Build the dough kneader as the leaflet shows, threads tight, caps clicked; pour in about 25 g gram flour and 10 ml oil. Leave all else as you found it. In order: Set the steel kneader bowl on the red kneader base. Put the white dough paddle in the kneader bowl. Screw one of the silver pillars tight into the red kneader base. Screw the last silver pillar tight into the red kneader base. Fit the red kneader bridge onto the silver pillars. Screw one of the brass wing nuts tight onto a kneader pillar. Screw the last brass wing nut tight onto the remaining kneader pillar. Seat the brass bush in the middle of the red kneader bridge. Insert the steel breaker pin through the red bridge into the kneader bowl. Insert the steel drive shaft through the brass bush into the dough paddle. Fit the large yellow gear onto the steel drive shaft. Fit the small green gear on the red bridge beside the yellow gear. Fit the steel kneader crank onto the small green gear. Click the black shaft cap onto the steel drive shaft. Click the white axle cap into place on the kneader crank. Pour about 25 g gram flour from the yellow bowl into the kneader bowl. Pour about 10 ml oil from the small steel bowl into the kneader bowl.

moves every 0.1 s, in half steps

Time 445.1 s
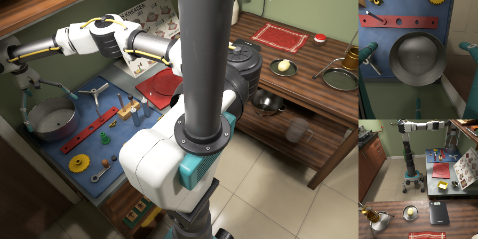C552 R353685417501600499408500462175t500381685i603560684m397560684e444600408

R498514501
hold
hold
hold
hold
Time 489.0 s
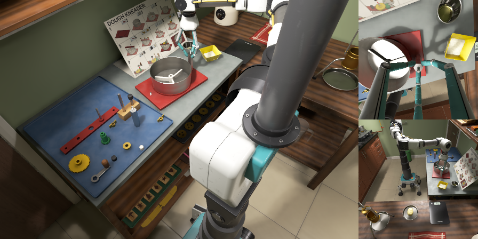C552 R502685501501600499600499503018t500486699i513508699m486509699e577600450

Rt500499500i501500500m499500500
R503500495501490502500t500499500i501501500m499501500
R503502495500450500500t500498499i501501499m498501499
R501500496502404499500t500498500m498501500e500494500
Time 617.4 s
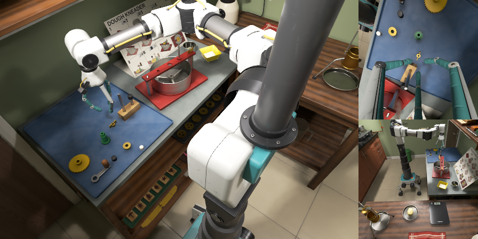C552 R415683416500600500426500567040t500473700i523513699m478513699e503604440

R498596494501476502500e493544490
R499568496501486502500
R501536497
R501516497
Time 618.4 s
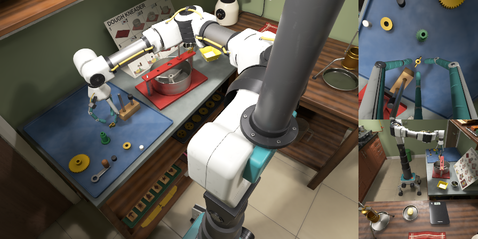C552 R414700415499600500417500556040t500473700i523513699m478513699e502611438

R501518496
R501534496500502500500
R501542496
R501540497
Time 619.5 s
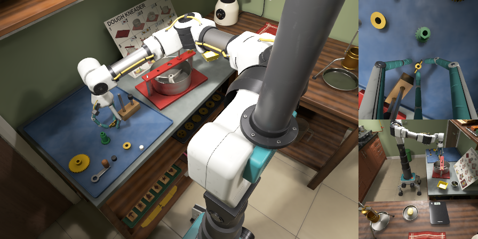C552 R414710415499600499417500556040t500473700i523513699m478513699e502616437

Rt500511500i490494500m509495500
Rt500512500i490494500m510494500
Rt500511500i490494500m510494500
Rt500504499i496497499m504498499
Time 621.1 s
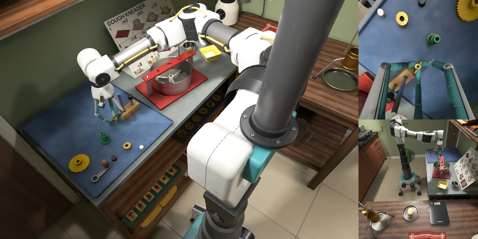C552 R419698415499600500404499527013t500487699i510506699m488507699e506609441

R559430494499386498500m510491495e547454529
R560432496500384500500t500510497i489493496m512490495e551458528
R558434498500384500500t500511496i487492495m513489494e552460526
R556436505500384500500t500512496i487492494m514489493e556462524
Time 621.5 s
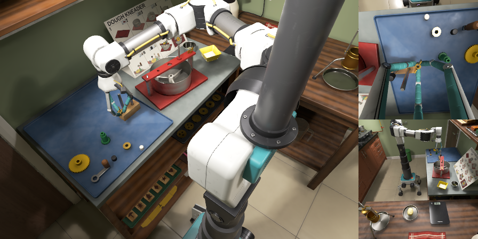C552 R429687414499600500407499463012t500487699i510506699m488507699e515601446

R553440515500384500500e553466521
R551446524501384497500e552472519
R548452533502382499500e556474518
R546458540502382499500e555480516
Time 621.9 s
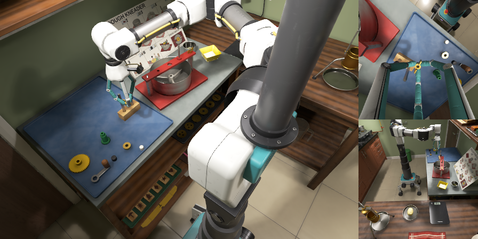C552 R438678418500600500450500413012t500487699i510506698m488507698e524596449

R543462549500382500500e559482515
R541468556499384498500e557488514
R538470566499384498500e556490512
R537476572502384499500e556490510
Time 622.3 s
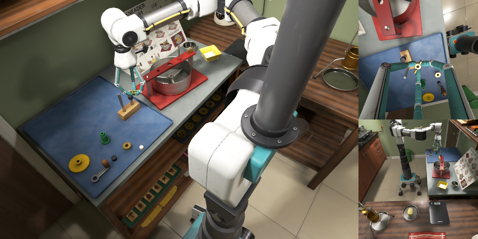C552 R445673427500600499515499401012t500487699i510506698m488507698e533593452

R537476577502384499500
R537478578502382499500i488493495m514488494
R537480577500382500500
R534482575500386500500
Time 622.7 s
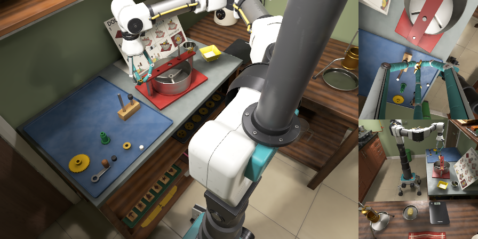C552 R451669441500600500573500432012t500487699i509506698m488506699e542592453

R533484571500394500500
R526494557502412499500e532500502
R518506538503440501500e521500502
R508516518503466501500
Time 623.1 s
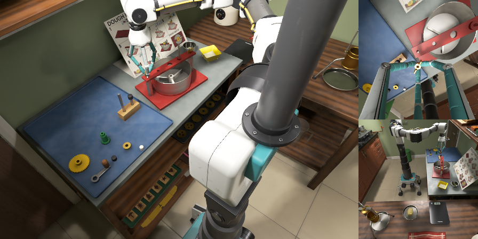C552 R455668451500600499597500475012t500487699i509506698m488506699e547592453

R504516505
R502510499
R501506497500500500500
hold
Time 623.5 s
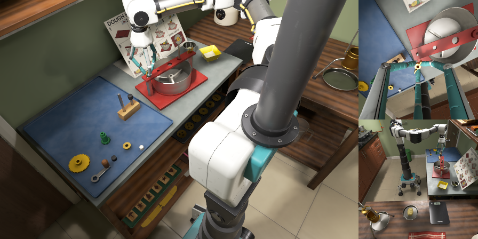C552 R456671453500600500599500484012t500487699i509506698m488506699e548593453

hold
R499500496
hold
Rt499512496i489492496m515488493
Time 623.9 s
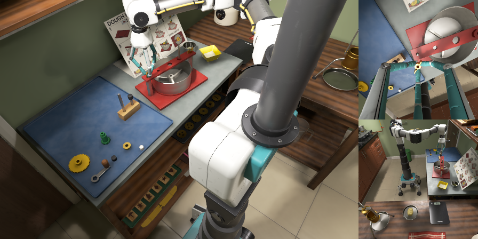C552 R456672453500600500599500484012t500487699i509506698m488506699e548593453

hold
hold
hold
R496502508498500501500
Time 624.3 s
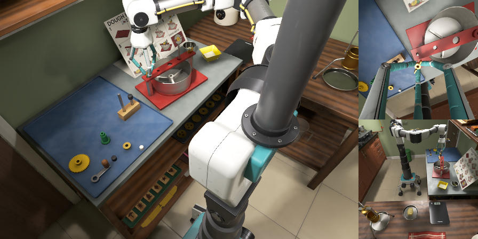C552 R456672453500600500599500484012t500487699i510506699m488506699e548593453

R490510520
R487516531496500501500
R485518532
R490512522
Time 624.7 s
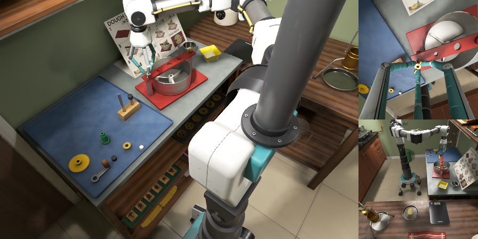C552 R454674457499600498599500484012t500487699i510506699m488506699e546594453

R495508510
R498506501
R499506498
R501508496
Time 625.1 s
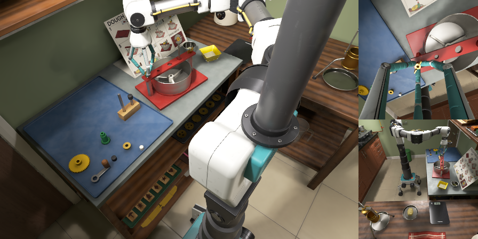C552 R453676459499600498599500484012t500487699i510506699m488506699e545595453

R501508497
hold
hold
Rt499512496i490492496
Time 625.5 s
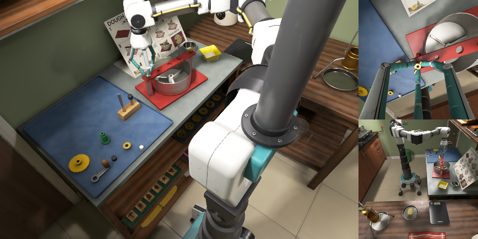C552 R453677459499600498599500484012t500487699i510506699m488506699e545596453

hold
R499498496
hold
hold
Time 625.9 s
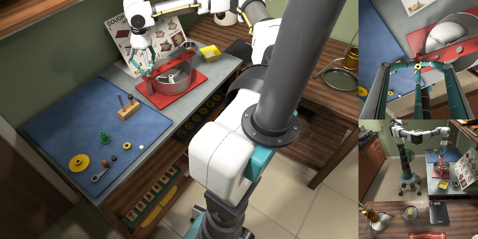C552 R453677459499600498599500484012t500487699i510506699m488506699e545596453

hold
R499498496501500502500t499514495i488491494m517486491
R499500496t499515495i487490494m518485491
R499502498t499515495i486490494
R499502498500506500500t499515494
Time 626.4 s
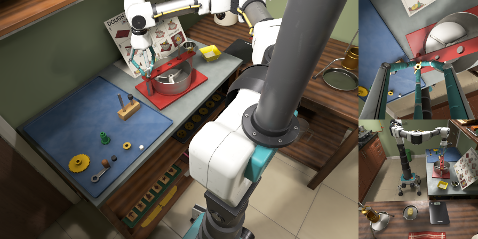C552 R453678459499600498599501484012t500487699i510506699m489506698e546596453

R499500498500542500500
R501500496500586500500e506498500
R501500496500620500500
R503500495500634500500t499515495i486492494m516483492
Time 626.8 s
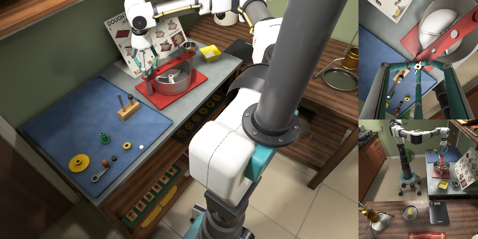C552 R453678458498600499581501441012t500488698i510505699m489507698e546596453

R501500496500636500500t499512496i489495496m513485493
R503500495500636500500t499514496i487493495m515484492e504502501
R500500494500636500500t499515495i486493494m517482491
R500500494500638500500
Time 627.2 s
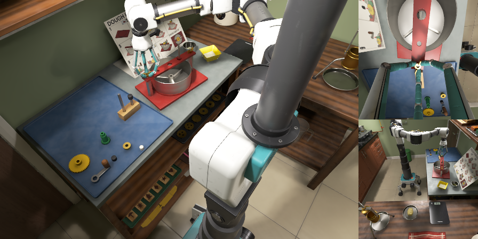C552 R453678458498600501516501401012t500487698i510505698m489507698e547596453

R500500494500638500500
R500500494500638500500t499514495m515483491e494502500
R500500494500638500500
R498500494499636498500
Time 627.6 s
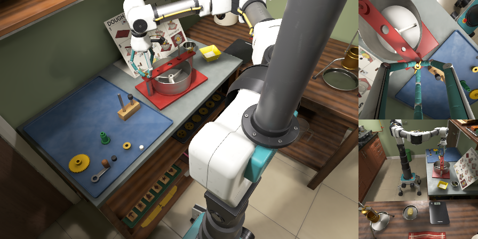C552 R453678458499600502441501419012t500487699i510505698m489506698e546597453

R498500494499636498500t499512496i490496496m512486493e489502499
R498500494498636501500t499514495i488495495m515484492
R498498494500638500500t499516494i487494495m517483491
R499500496500630500500e496502499
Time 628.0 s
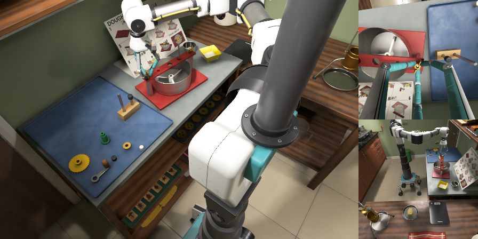C552 R453678458501600502401501484012t500487698i509505698m488505698e544597453

R499500496500594500500t499515495m516484492
R499498496500552500500
hold
hold
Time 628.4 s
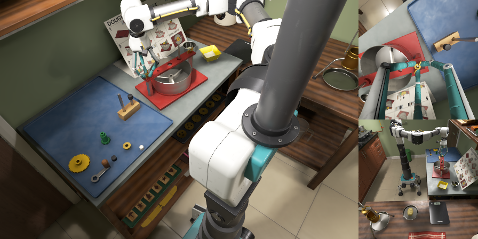C552 R453678458501600502401501516012t500487698i509505698m488506698e543597453

hold
Rt499515495i489493496
Rt499508498i494497498m509492496
Rt500499500i499500500m501500500
Ri501500500m499500500
R501500496t500499500i502501500m499500500
Rt500499500i502501500m499500500
Rt500498500i503501500m498501500
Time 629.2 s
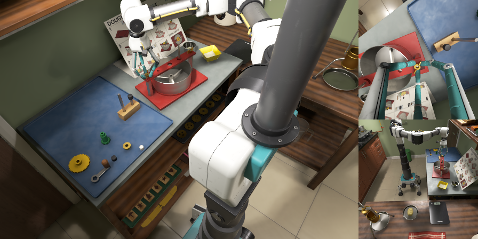C552 R453678457501600502401501516017t500485699i511507698m485507699e543597453

Rt500491500i509505500m492505500
Rt500486500i514508501m486509500
Rm490507500
Rt500495501m496503501
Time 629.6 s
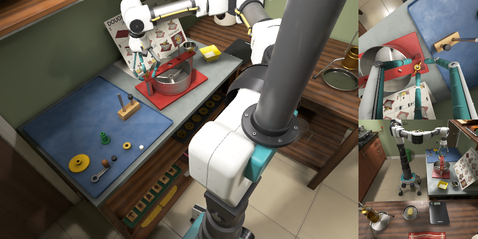C552 R453678457501600502401501516045t500471699i524514699m473515699e543597453

hold
Ri501501500
R497494499m501500500
R492488500498500501500
R484482503
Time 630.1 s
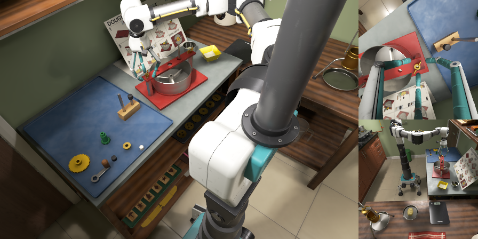C552 R453678458501600502401501516048t500470700i526515699m473515700e543597453

R480478504497500503500
R480480496
R484486484499498503500
R484494476500494500500
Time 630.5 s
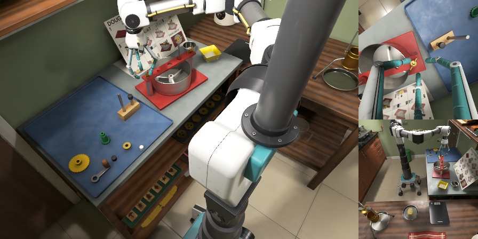C552 R449675458500600500401500515048t500470700i526515699m473515700e541596453

R477498474500494500500
R470498478500492500500
R467498487
R468496498500494500500
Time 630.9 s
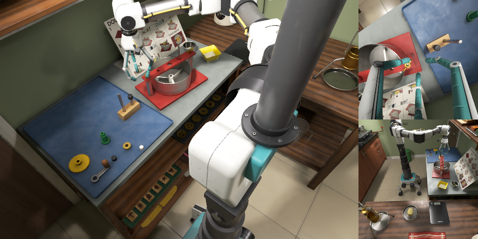C552 R446675455500600500401500512049t500468700i526515699m473515700e537596452

R468498506500494500500t500503499
R473498515501494502500
R480498523501492502500t500505499
R492496528t500505499
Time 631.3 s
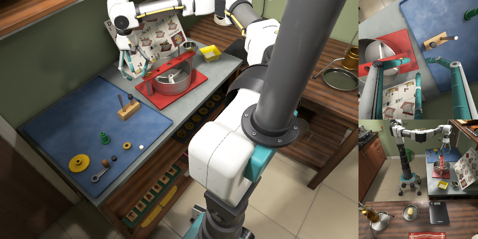C552 R441675457500600499400500508049t500468700i526515699m473515700e532597451

R501496531500492500500
R512498526t500503499
R522498522502492499500e516496503
R530500514e529498506
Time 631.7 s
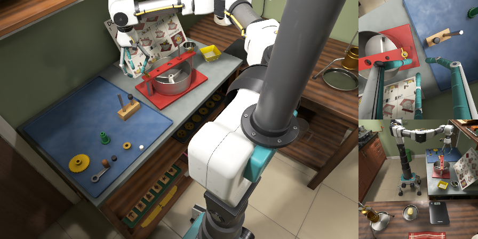C552 R441675461500600499400500504046t500473698i526515699m473515700e533597452

R533498506502492499500t500498501e535496506
R534500496500494500500t500496501e535500506
R534500487500492500500
R528500476t500493502
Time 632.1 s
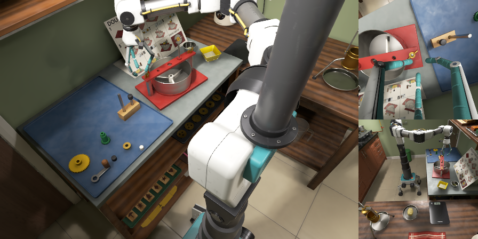C552 R446675462500600500400500500044t500475698i526515699m473515700e538596453

R523500467500494500500t500492502
R515500462500494500500t500492502
R504500459500492500500t500494501
R493498458499492498500
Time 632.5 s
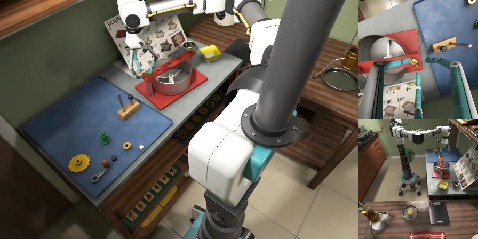C552 R449675459499600500400499497048t500469700i526515699m473515700e541596453

R482496462499494498500t500498500
R474496470500494500500
R468498479500494500500t500502500
R466498492500494500500t500504499
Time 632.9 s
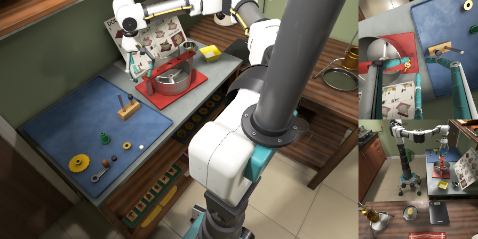C552 R446675453500600500400500493052t500463701i526515699m473515700e538596452

R466498500500494500500t500506499
R470498512500494500500t500507499
R477496520501494502500t500508499
R485496526501494502500t500507499
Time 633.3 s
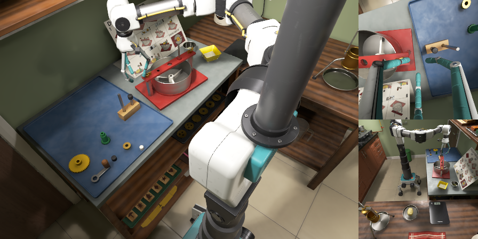C552 R441676454500600500401500489049t500468700i526515699m473515700e533597451

R497498530501494502500t500506499
R507498529500492500500
R517498526
R525498519500494500500t500499500e520496504
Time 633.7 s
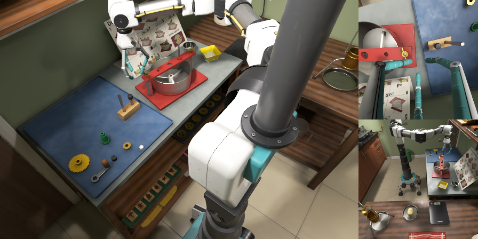C552 R441675459500600500401500485045t500474699i526515699m473515700e533597452

R531498511500494500500t500497500
R534498502500492500500t500496501
R535500491500492500500t500495501
R534500481500494500500t500493501
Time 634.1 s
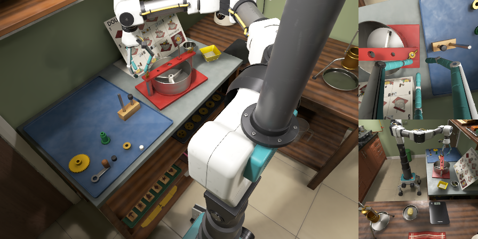C552 R446675461500600500402500482044t500475698i526515699m473515700e538596452

R528500470500494500500t500492501
R520500464500494500500t500492502
R510500459500492500500t500494502
R499498458t500495501
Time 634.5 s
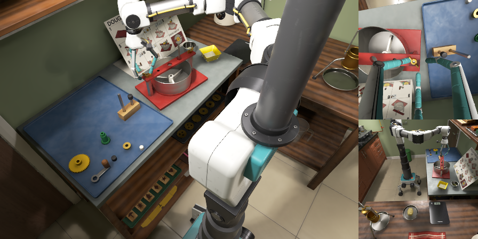C552 R449676458499600500402499478049t500469700i526515699m473515700e542596453

R487498460499494498500t500498500
R477498467499494498500t500501500
R471498474500494500500t500503499
R467496483500494500500t500504499
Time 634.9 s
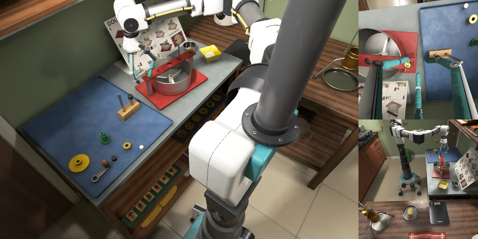C552 R447676452500600500403500474052t500464700i526515699m473515700e538597453

R467496496500494500500t500506499
R468496506500494500500t500507499
R471498515501494502500t500507499e478496496
R480496523501492502500t500507499
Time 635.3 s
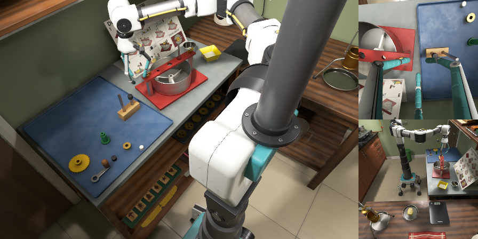C552 R442676452500600499404500471049t500468700i526515699m473515700e533597452

R490496528t500505499
R500496525500494500500t500504499
R502498518t500501500
R502498508
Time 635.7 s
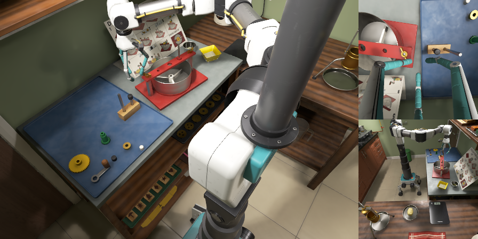C552 R440676456500600499405500468045t500474698i526515699m473515700e532596451

Rt500498501
Rt500496501
Rt500495501
R504500499t500495501
R510500505502498499500t500494501
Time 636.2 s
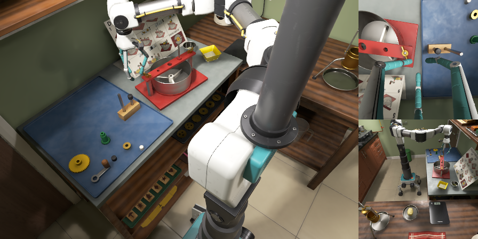C552 R440676457500600499406500467045t500474699i526515699m473515700e532596452

R519500513500496500500t500493501
R528500514500494500500t500492501
R535500510500494500500t500491501
R537500499500494500500t500492501
